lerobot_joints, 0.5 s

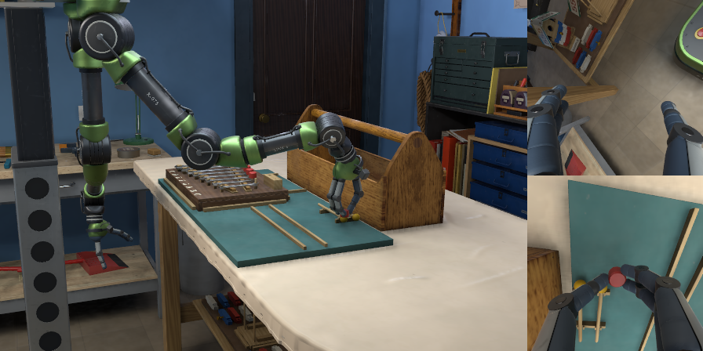R joints 23 33 72 22 -74 144, 673 -436 1026, -4 -2 -100, -97 -22 5, 15, tips 0 -16 145, 12 16 147, -12 17 146. L joints 88 -5 59 -3 -71 -63, 161 451 665, 54 2 -84, -74 -47 -49, 126, tips 0 75 145, 12 -74 147, -12 -74 147. Torso joints 753. Base. Camera -151 -1919 1528, 35 91 -23, 93 -36 0
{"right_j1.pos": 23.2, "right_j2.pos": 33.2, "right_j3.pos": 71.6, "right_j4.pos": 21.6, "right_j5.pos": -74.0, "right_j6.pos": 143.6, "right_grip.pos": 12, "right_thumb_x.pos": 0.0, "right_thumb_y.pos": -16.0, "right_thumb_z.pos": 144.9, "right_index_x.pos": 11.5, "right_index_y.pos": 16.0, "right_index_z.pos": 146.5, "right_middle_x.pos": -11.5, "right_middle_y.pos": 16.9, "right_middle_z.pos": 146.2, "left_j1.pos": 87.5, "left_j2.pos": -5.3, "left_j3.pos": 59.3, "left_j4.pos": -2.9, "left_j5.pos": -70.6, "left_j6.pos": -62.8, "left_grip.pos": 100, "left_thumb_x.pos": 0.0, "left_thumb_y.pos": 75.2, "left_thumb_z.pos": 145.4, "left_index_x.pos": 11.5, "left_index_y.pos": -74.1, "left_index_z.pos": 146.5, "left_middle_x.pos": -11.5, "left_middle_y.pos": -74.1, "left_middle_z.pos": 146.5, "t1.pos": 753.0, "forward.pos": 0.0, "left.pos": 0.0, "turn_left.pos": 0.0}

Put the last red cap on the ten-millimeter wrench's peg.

{"right_j1.pos": 11.1, "right_j2.pos": 21.7, "right_j3.pos": 94.0, "right_j4.pos": 20.2, "right_j5.pos": -84.5, "right_j6.pos": 148.5, "right_grip.pos": 0, "right_thumb_x.pos": 0.0, "right_thumb_y.pos": -3.8, "right_thumb_z.pos": 140.6, "right_index_x.pos": 11.5, "right_index_y.pos": 5.2, "right_index_z.pos": 142.6, "right_middle_x.pos": -11.5, "right_middle_y.pos": 7.1, "right_middle_z.pos": 142.6, "left_j1.pos": 87.5, "left_j2.pos": -5.2, "left_j3.pos": 59.3, "left_j4.pos": -2.9, "left_j5.pos": -70.6, "left_j6.pos": -62.8, "left_grip.pos": 100, "left_thumb_x.pos": 0.0, "left_thumb_y.pos": 75.2, "left_thumb_z.pos": 145.4, "left_index_x.pos": 11.5, "left_index_y.pos": -74.1, "left_index_z.pos": 146.5, "left_middle_x.pos": -11.5, "left_middle_y.pos": -74.1, "left_middle_z.pos": 146.5, "t1.pos": 753.0, "forward.pos": -0.1, "left.pos": 0.0, "turn_left.pos": 0.0}
